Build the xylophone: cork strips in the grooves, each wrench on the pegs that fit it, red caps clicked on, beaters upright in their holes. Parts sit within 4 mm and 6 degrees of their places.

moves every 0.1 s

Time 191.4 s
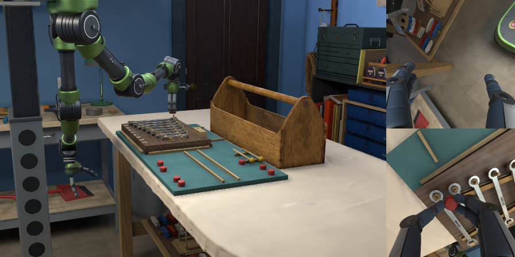C513 R478608817499600493493493400015t500482645i512515646m488514646e437563729 L360711828549584522448548430126t500575645i512426647m488426647e362598768

R503505523
R502505512501498499500
R501504506501499500500
hold
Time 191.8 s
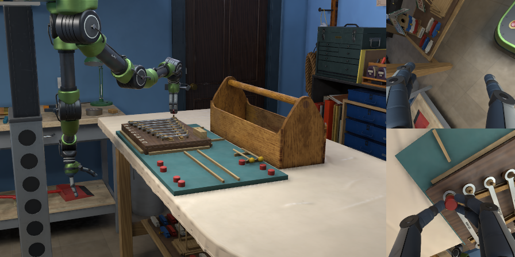C513 R479610825500600494495494400015t500482645i512515646m488514646e439556734 L360711828549584522448549430126t500575645i512426647m488426647e362598768

R500501500
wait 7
R499499498
hold
hold
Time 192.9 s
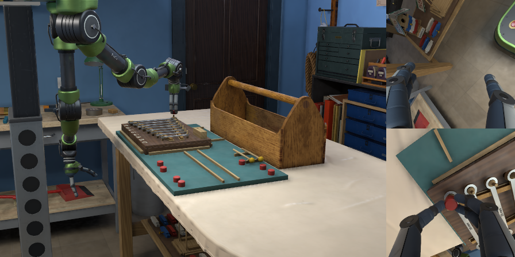C513 R479611825500600495495495400015t500482645i512515646m488514646e439556734 L360711828549584522448549430126t500575645i512426647m488426647e362598768

R497499497
R496499496
R496501496
R498502497
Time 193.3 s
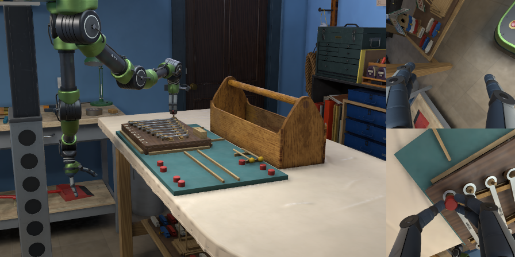C513 R479611825499600495495495400015t500482645i512515646m488514646e438557733 L360711828549584522448549430126t500575645i512426647m488426647e362598768

R499504498
R499505499t500508497i500493497m500494498
R499505499t500503499i500498499m500498499
R499504499t500499500i500501500m500501500
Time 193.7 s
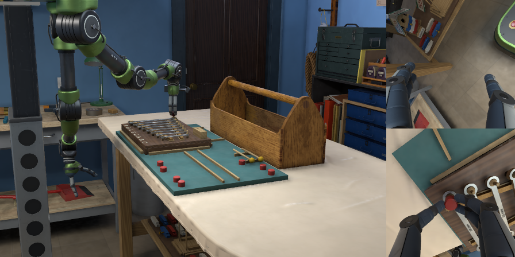C513 R479613825500600495495495400016t500482645i512515646m488515646e438557733 L360711828549584522448549430126t500575645i512426647m488426647e362598768

Rt500498500i500502500m500502500
Rt500497500i500503500m500503500
R500491498i500502500m500502500
R499482497t500499500i500502500m500502500
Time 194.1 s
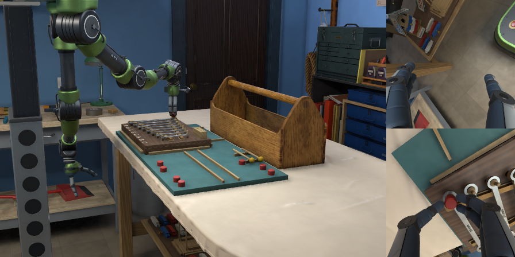C513 R479613825499600495495495400022t500479645i512518646m488518646e438557733 L360711828549584522448549430126t500575645i512426647m488426647e362598768

R499478493i500502500m500503500
R499480488i500502500
R499486484
R499493482
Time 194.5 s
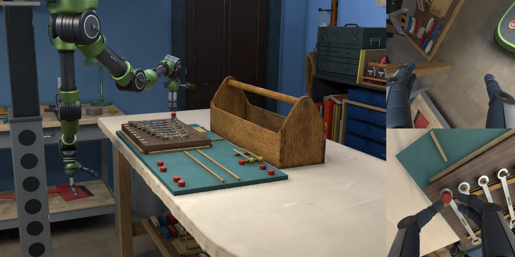C513 R479607822500600495495495400025t500479645i512520646m488520646e438559731 L360711828549584522448549430126t500575645i512426647m488426647e362598768

R499499485t500499501
R499504490
R499507495
R499509497
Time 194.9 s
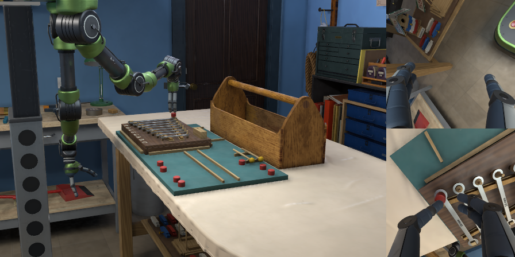C513 R478608819500600495495495400026t500478646i512520646m488521646e437563729 L360711828549584522448549430126t500575645i512426647m488426647e362598768

R499512498
R499515498
R499516498
R499519497
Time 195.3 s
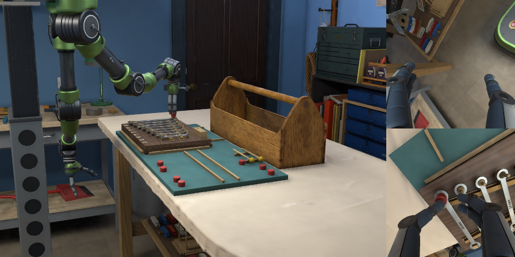C513 R478610820500600496495496400023t500480644i512520646m488521646e437563728 L360711828550584522448549430126t500575645i512426647m488426647e362597768

hold
R499516495
R499507495t500495503
R499496495t500494503
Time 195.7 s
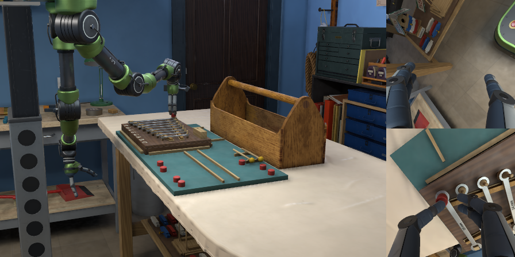C513 R478610820500600497495497400022t500481644i512520646m488521646e437563728 L360711828550584522448549430126t500575645i512426647m488426647e362597768

R499488494t500493503
R499483496t500494503
R499483497
Rt500501500
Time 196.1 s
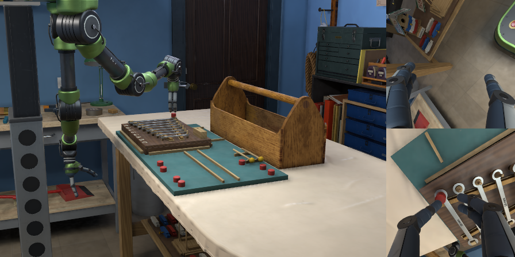C513 R479607819500600495495495400029t500475647i512520646m488521646e437563728 L360711828549584522448548430126t500575645i512426647m488426647e362598768

Rt500503499
hold
R500499499t500502499
hold
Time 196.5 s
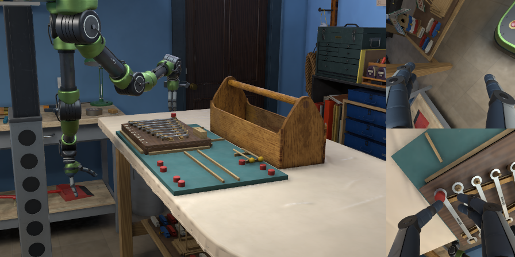C513 R478606819500600495495495400026t500478646i512520646m488521646e437563729 L360711828549584522448549430126t500575645i512426647m488426647e362598768

R499499494t500498499i500504500m500503500
R498499483t500497500
R498500468500501500500i500503500m500503500
R497501451500502500500
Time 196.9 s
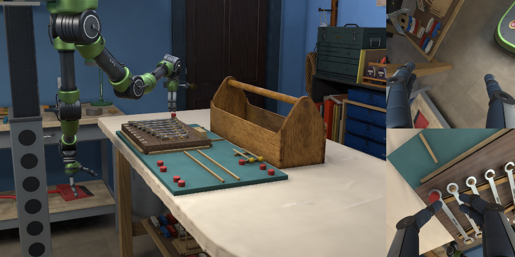C513 R478606814500600495495495400031t500475646i512524646m488523646e437566726 L360711828549584522448549430126t500575645i512426647m488426647e362598768

R497502438500503500500
R495503429500503500500
R496504425500503500500
R495505424499503500500
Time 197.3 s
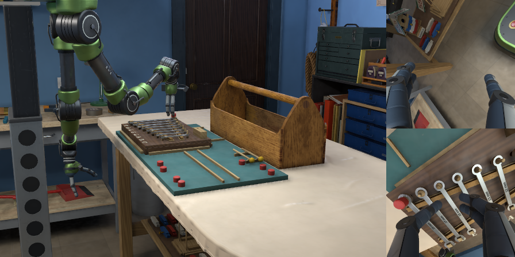C513 R477607792500600496492496400032t500475646i512524646m488524647e432579711 L360711828549584522448549430126t500575645i512426647m488426647e362598768

R495505424499503500500
R495505424499503500500
R495505423499503500500
R496505423499503500500
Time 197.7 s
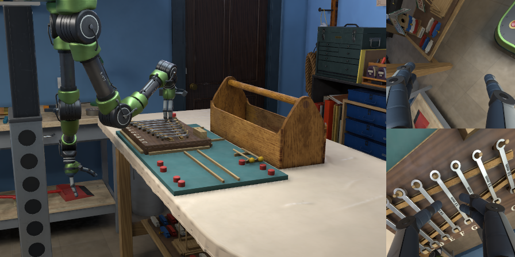C513 R476608772500600495489495401032t500475646i512524646m488524647e426589695 L360711828549584522448549430126t500575645i512426647m488426647e362598768

R496506423499503500500
R496506423499503500500
R495506423499503501500
R495506424500503501500
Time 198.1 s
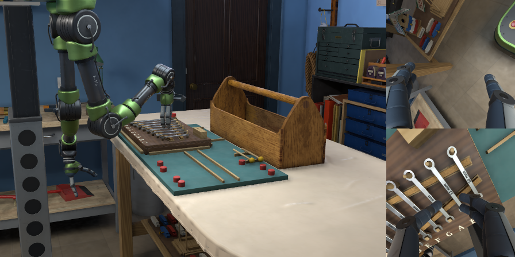C513 R475611745499600495485495401032t500475646i512524646m488524647e418595680 L360711828549584522448549430126t500575645i512426647m488426647e362598768

R495507424500503500500
R496507425500503500500
R495508424499503500500
R495508425499504500500
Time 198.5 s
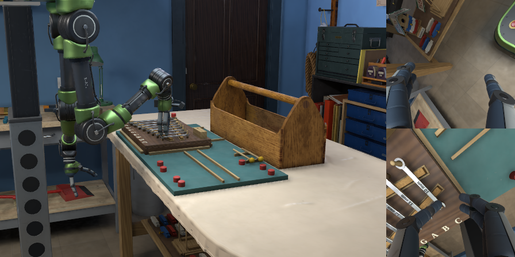C513 R474613721499600496482496402032t500475646i512524646m488524647e408597668 L360711828549584522448549430126t500575645i512426647m488426647e362598768

R495509425
R495509425499503500500
R495510426499503500500
R495512427499503500500
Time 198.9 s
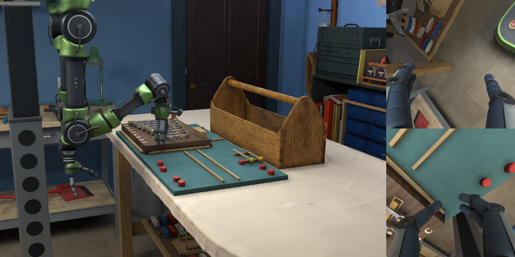C513 R473616701499600496479496402032t500475646i512524646m488524647e396597662 L360711828549584522448549430126t500575645i512426647m488426647e362598768

R496513433499503500500
R497513442
R497512455499502500500
R498510469
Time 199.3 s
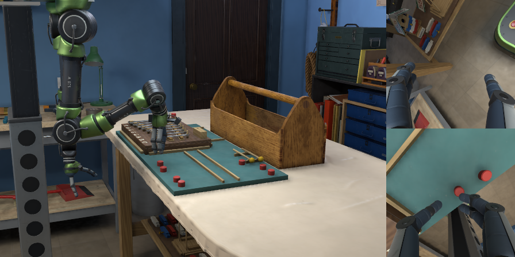C513 R471620680499600496476495403032t500475646i512524646m488524647e389597664 L360711828549584522448549430126t500575645i512426647m488426647e362598768

R498509480
R499507489
R500505494
hold
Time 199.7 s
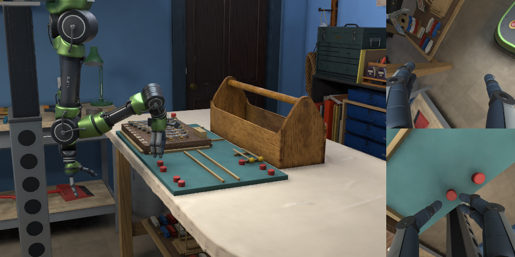C513 R471622676499600495475495403032t500475646i512524646m488524647e387596665 L360711828549584522448549430126t500575645i512426647m488426647e362598768

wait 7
R499500500
hold
R499501501
hold
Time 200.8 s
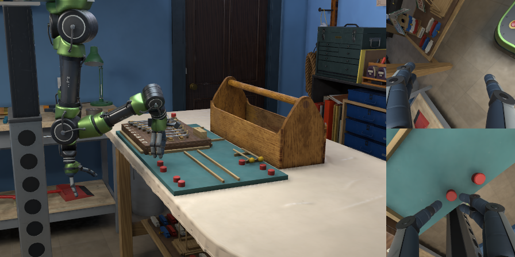C513 R471623676499600495475495403032t500475646i512524646m488524647e387596665 L360711828549584522448549430126t500575645i512426647m488426647e362598768

R500500500
hold
hold
R501508499
R502517498
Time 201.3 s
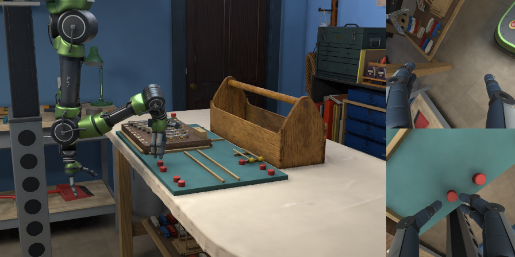C513 R472624676499600495475495403032t500475646i512524646m488524647e387596665 L360711828549584522448549430126t500575645i512426647m488426647e362598768

R501521498
R501519499t500505500i500496500m500496500
R500514499m500495500
R500510500t500505500i500496500
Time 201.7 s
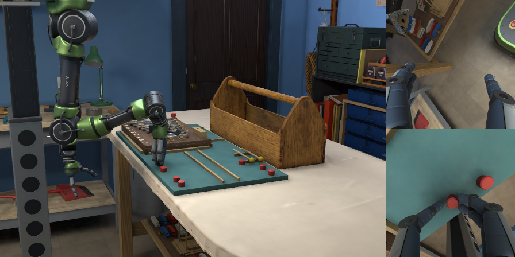C513 R472629676499600495475495403025t500479646i512521646m488521647e386596665 L360711828549584522448549430126t500575645i512426647m488426647e362598768

Rt500505500i500496500m500495500
Rt500505500i500496500m500495500
R499501499t500505500i500496500m500495500
R499499500t500501500i500500501m500499500
R499491504t500505498i500497499m500496499
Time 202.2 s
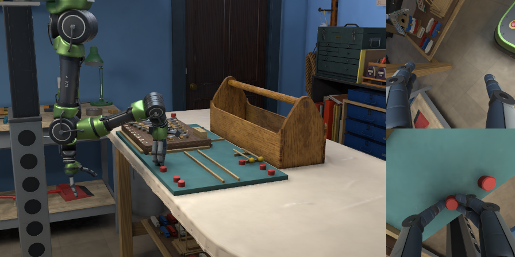C513 R472630676499600495475495403018t500482646i512518647m488517647e385596665 L360711828549584522448549430126t500575645i512426647m488426647e362598768

R500481511t500510495i500493497m500493497
R502473527t500513494i500490496m500490496
R503470543m500490496
R504472558i500490497m500489496
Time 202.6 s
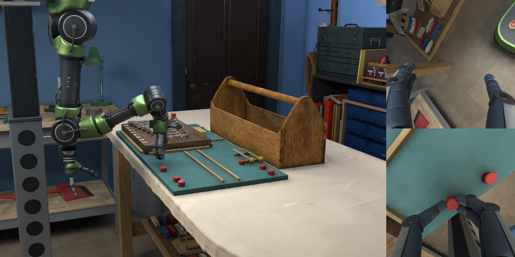C513 R472624683499600495475494403015t500485644i512518646m488517646e388596663 L360711828549584522448549430126t500575645i512426647m488426647e362598768

R504476566t500511496
R504480570
R504482572
R504484573
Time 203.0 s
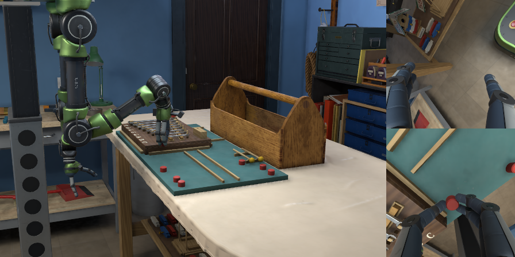C513 R474617704499600494475494403015t500485645i512517646m488517646e398597662 L360711828549584522448549430126t500575645i512426647m488426647e362598768

R505486573
R505488573
R504489573
R504489573
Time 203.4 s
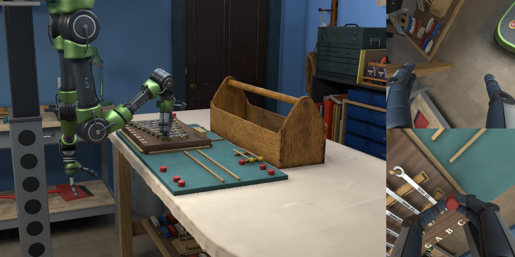C513 R476613727499600494475494403015t500485645i512517646m488517646e410597670 L360711828549584522448549430126t500575645i512426647m488426647e362598768

R504490573
R504491573
R504491573
R504492573
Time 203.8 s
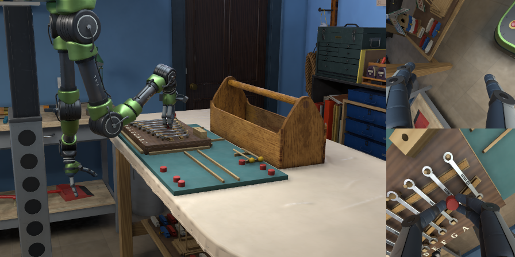C513 R478610751498600494475494403015t500485645i512517646m488517646e421594682 L360711828549584522448549430126t500575645i512426647m488426647e362598768

R504493573
R504494573
R504495573
R504495573
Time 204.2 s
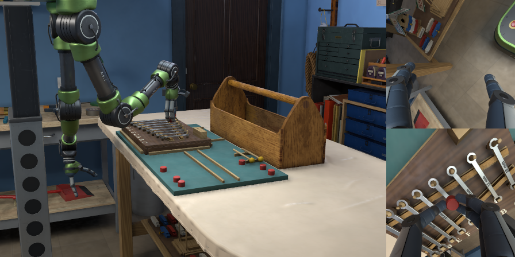C513 R479609774498600494475494403015t500485645i512517646m488517646e428588698 L360711828549584522448549430126t500575645i512426647m488426647e362598768

R504496572
R504497571
R504499569
R504501560
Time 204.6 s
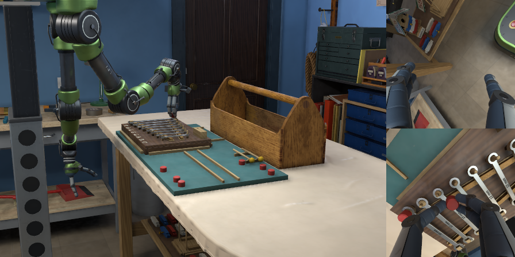C513 R481608797498600494475494403015t500485645i512517646m488517646e433577714 L360711828549584522448549430126t500575645i512426647m488426647e362598768

R503502549
R503503535
R502504523
R501504513
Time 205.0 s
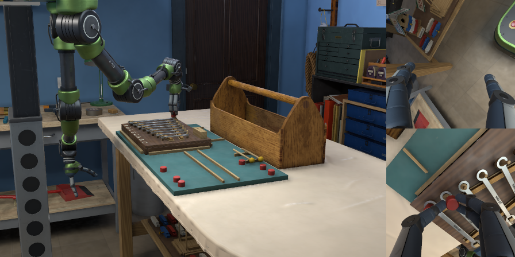C513 R482609811498600494475494403015t500485645i512517646m488517646e436568723 L360711828549584522448549430126t500575645i512426647m488426647e362598768

R500504507
hold
hold
hold
